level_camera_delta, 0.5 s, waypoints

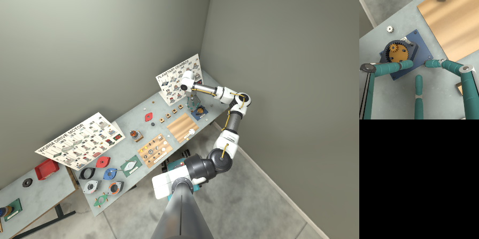R 119 932 475, 22 93 -28, -89 32 34, 28, tips 0 -21 200, 17 10 200, -18 10 200. Base. Camera 1012, 0 93 36, 100 0 0

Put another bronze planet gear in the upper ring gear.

R475527510494537470501t500500500i500500500m499500500
